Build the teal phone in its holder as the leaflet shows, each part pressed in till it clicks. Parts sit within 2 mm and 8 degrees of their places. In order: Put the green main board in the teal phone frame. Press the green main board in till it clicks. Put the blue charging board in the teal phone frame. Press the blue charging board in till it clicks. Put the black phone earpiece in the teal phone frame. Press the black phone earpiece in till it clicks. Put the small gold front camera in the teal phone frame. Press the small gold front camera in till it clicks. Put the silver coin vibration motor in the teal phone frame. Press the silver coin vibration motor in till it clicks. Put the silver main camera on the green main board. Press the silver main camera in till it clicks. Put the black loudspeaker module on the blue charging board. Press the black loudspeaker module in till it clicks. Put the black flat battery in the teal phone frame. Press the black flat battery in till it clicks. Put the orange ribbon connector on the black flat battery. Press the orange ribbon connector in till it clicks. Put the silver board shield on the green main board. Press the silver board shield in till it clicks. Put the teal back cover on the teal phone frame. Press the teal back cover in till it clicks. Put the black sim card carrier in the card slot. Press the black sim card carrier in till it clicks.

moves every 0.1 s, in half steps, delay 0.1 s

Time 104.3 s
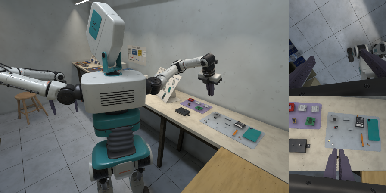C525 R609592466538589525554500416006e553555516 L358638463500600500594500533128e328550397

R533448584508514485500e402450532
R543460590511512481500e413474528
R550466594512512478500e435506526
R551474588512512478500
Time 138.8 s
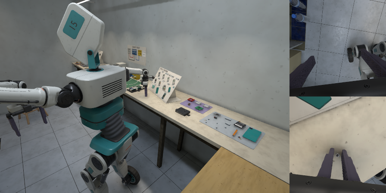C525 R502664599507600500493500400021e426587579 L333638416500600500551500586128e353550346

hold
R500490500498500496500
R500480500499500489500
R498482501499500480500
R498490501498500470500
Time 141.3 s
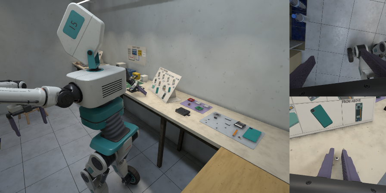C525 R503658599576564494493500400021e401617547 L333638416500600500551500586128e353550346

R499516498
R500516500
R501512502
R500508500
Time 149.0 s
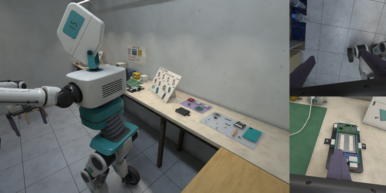C525 R454654639558563552566501425000e391612534 L333638415500600500551500586128e353550346

hold
R499498498
R499474498496500502531
R501434502
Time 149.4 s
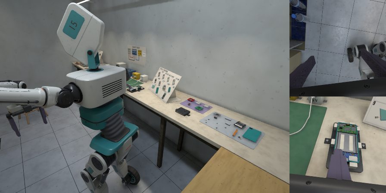C525 R454652639557564551566500425000e390610534 L333638416500600500551500586128e353550346

R500406500
R502398499
R506400499
R525406492e489442514
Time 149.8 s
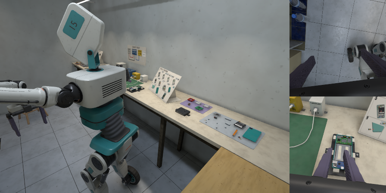C525 R455630639557564551567500425031e387599536 L333638416500600500551500586128e353550346

R545414482
R558422477
R564428477500498500500
R570430474
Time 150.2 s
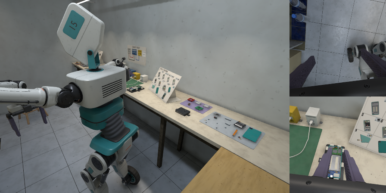C525 R467612634556565551567500426031e386587540 L333638416500600500551500586128e353550346

R571432473
R571434473
R573436472499498498500
R575440471
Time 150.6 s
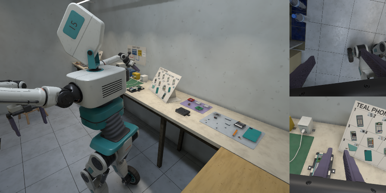C525 R483597628556565552568500427031e389574547 L333638416500600500551500586128e353550346

R577442470
R579444471502500499500
R581446470502498499500
R582450467
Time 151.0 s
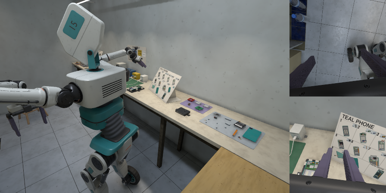C525 R500585621555565553569500428031e397560555 L333638416500600500551500586128e353550346

R579454469
R560466477
R539478485499500498500
R519488493
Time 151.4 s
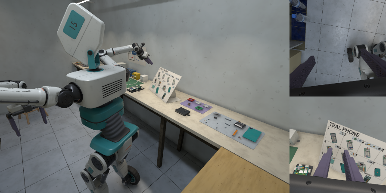C525 R514577616555565553569500428031e406550560 L333638416500600500551500586128e353550346

R506496499
hold
hold
B500500499
B498500494
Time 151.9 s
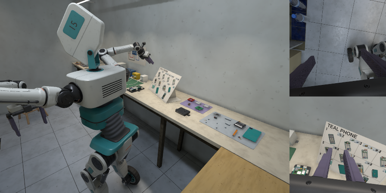C525 R515577615555564553569500428031e407550560 L333638416500600500551500586128e353550346

B494500483
B490500471
R504502498 L501498502 B486501460
R504500498 B482501450
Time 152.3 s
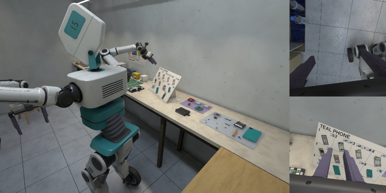C525 R528577608559564549564500423031e420550560 L334638421500600500556500583128e347550351

B480501442
R504500498 B478501435
L501500502 B476501430
B474502426
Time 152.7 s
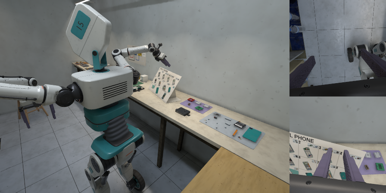C525 R564577582567565537549500413031e450550555 L338638436500600500571500571128e338549366

L500500500 B474502425
B475502426
B476502428
B477502433
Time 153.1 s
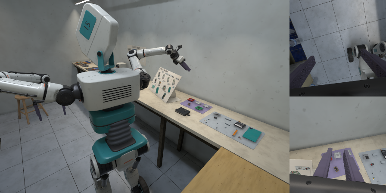C525 R601577542573565521527500404031e483550542 L346638452500600500585500552128e330549384

B479501439
B482500447
B485500456
R499500503 B488501466
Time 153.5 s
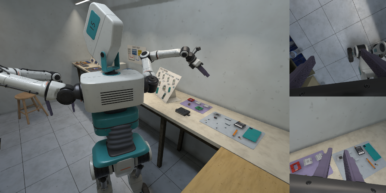C525 R622577506576565507510500400031e505550528 L356638463500600500593500536128e327549398

B492501477
R496498502 L499500498 B497500490
R498500505500500500500
hold
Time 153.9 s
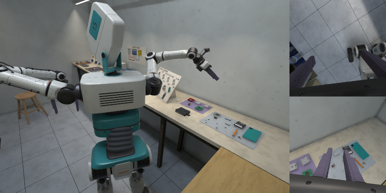C525 R627577494576565503504500400031e510550524 L359638466500600500595500531128e327550401

R500500500
hold
hold
hold
R509510487
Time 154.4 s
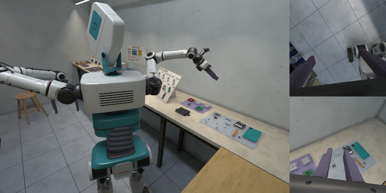C525 R627577494576565503504500400031e510550525 L359638466500600500595500531128e327550401

R520520468
R534532447500498500500
R544544435
R547550429500498500500
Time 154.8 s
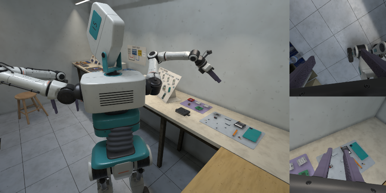C525 R633582486576565504505500400031e520546523 L359638466500600500595500531128e327550401

R546552427
R544556428500498500500
R544556431499498498500
R541560435499498498500
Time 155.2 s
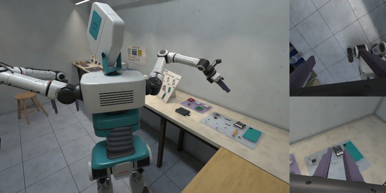C525 R643595470576565505507500400031e539545517 L359638466500600500595500531128e327550401

R542562436500498500500
R540564437500498500500
R538566438
R539566440499498498500
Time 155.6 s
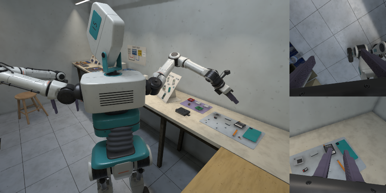C525 R652609455576565506508500400031e558550508 L359638466500600500595500531128e327550401

R537568441e570532449
R533574445
R529580452500498500500
R522588464
